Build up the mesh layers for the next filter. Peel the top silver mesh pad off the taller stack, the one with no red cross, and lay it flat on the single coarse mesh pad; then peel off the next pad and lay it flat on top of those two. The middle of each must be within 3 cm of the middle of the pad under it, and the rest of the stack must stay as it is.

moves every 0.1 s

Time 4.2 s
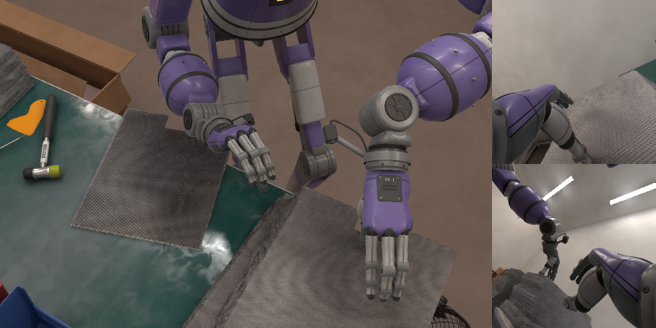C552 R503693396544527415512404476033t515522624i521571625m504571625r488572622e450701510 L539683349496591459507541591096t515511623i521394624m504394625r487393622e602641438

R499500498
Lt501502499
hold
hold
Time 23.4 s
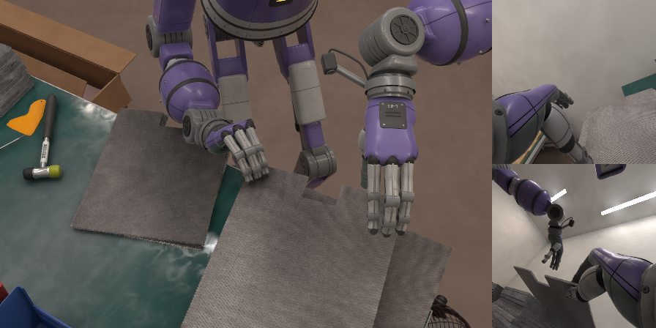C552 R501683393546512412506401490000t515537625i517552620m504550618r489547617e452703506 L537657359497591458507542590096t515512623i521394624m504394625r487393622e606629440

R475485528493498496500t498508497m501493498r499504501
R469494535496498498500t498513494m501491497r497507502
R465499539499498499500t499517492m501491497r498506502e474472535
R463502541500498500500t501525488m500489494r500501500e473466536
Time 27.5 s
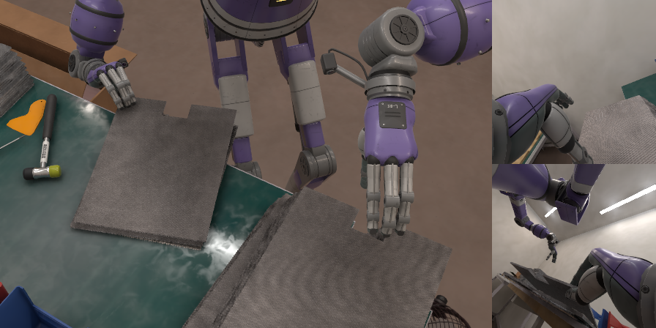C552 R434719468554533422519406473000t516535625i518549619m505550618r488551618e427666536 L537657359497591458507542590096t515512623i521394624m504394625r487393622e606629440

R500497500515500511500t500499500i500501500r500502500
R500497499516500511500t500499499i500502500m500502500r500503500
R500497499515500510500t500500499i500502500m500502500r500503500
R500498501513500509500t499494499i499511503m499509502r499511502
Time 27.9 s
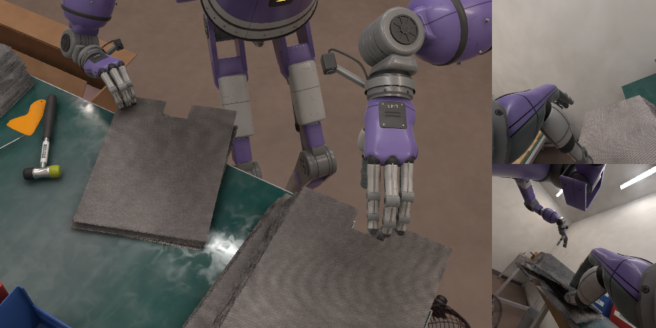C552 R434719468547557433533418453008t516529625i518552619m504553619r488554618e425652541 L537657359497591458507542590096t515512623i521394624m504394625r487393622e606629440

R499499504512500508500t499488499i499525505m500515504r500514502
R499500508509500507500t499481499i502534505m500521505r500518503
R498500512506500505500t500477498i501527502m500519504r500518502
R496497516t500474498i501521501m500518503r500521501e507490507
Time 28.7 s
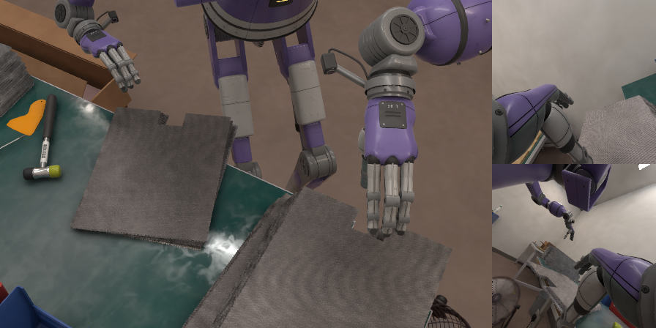C552 R431713479542567439539426445096t515491624i521604624m503601626r487598622e427638546 L537657359497591458507542590096t515512623i521394624m504394625r487393622e606629440

R497468510491500494500t500497499e517498511
R498465509490500493500i500501500
R498467508491500493500
R499480505494500496500
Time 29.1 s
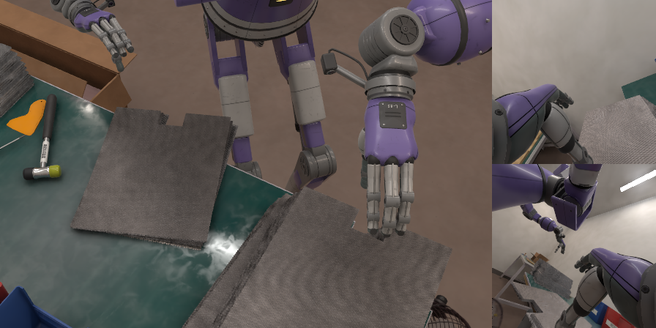C552 R430698482547555431532417455096t515488623i521606624m503606626r488606622e433635549 L537657359497591458507542590096t515512623i521394624m504394625r487393622e606629440

R500493501
hold
R500500500500500499500
hold
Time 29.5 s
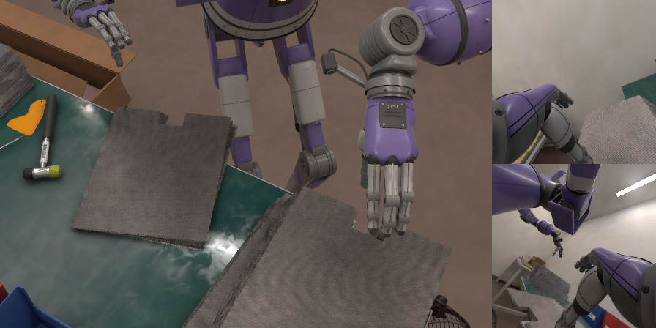C552 R430696483548553430531415457096t515488623i521606624m503606626r488606622e433635549 L537657359497591458507542590096t515512623i521394624m504394625r487393622e606629440

hold
hold
hold
hold
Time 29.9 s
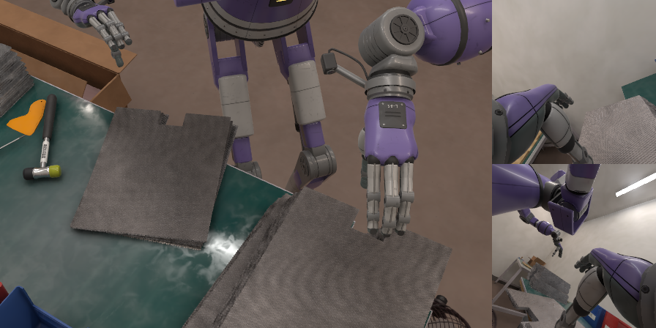C552 R430696483548553430530415456096t515488623i521606624m503606626r488606622e433635549 L537657359497591458507542590096t515512623i521394624m504394625r487393622e606629440

hold
hold
hold
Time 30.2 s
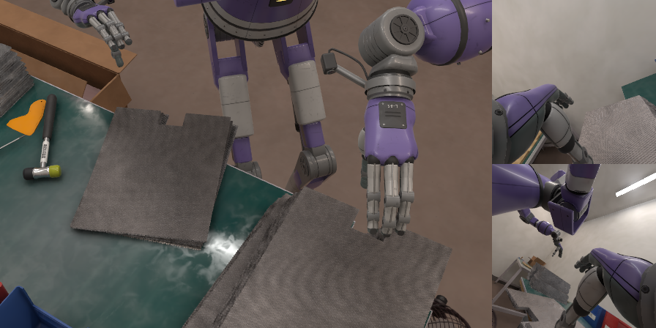C552 R430696483548553430530415456096t515488623i521606624m503606626r488606622e433635549 L537657359497591458507542590096t515512623i521394624m504394625r487393622e606629440

hold
hold
hold
hold
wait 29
done
